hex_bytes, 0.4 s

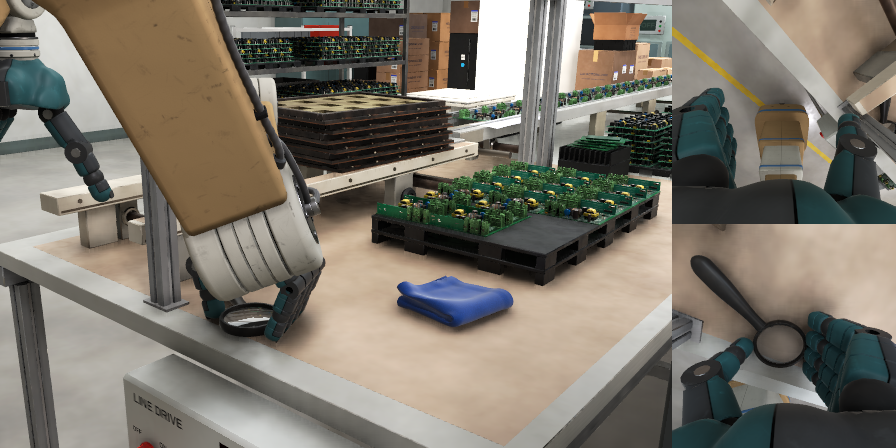R -107 369 875, 1 100 0, 96 -1 -28, 77, tips 0 -60 180, 43 43 183, 14 43 183, -14 43 183, -43 43 183. L -435 230 983, 0 100 0, 100 0 8, 156, tips 0 97 180, 43 -93 183, 14 -93 183, -14 -93 183, -43 -93 183. Camera 395, 0 28 96, 100 0 0

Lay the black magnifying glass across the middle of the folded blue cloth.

8088077AA8008008019D08008A87DE8007B77EE8007B17EF8007B77EE8007B77EE805807802800800801000800800800800800800800800800800800800800800800
